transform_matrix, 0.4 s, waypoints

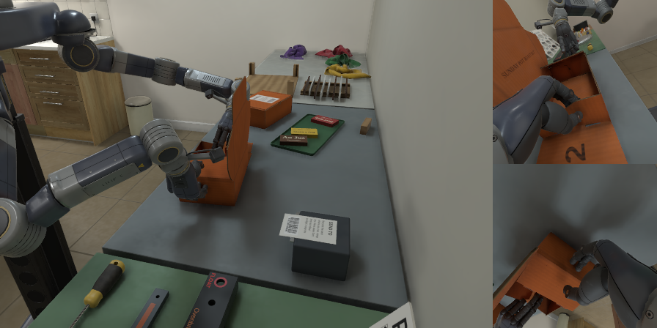R 499 -100 94, 10 95 -30, 0 -30 -95, 38, tips 15 22 124, 24 79 126, 6 72 125, -10 40 66, -21 39 60. L 508 138 48, -28 -35 -89, -7 94 -34, 0, tips 16 -41 123, 26 -51 125, 7 -54 127, -10 -43 56, -22 -41 50. Base. Camera 665 -838 539, -6 87 -48, 100 6 -1
right matrix: 0.995 -0.003 0.099 0.499 -0.095 -0.305 0.948 -0.100 0.027 -0.952 -0.303 0.094; gripper: 0.038; thumb: 0.015 0.022 0.124; index: 0.024 0.079 0.126; middle: 0.006 0.072 0.125; ring: -0.010 0.040 0.066; little: -0.021 0.039 0.060
left matrix: -0.957 -0.070 -0.283 0.508 0.034 0.936 -0.349 0.138 0.289 -0.344 -0.893 0.048; gripper: 0.000; thumb: 0.016 -0.041 0.123; index: 0.026 -0.051 0.125; middle: 0.007 -0.054 0.127; ring: -0.010 -0.043 0.056; little: -0.022 -0.041 0.050
base: 0.000 0.000 0.000

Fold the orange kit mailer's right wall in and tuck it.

right matrix: 0.995 -0.005 0.095 0.501 -0.090 -0.373 0.924 -0.097 0.031 -0.928 -0.371 0.092; gripper: 0.035; index: 0.024 0.072 0.126; middle: 0.006 0.072 0.126; ring: -0.010 0.041 0.065; little: -0.021 0.040 0.060
left matrix: -0.950 -0.081 -0.301 0.507 0.028 0.939 -0.343 0.138 0.311 -0.334 -0.890 0.035; thumb: 0.019 -0.066 0.110; index: 0.020 -0.038 0.119; middle: 0.005 -0.036 0.116; little: -0.021 -0.041 0.051
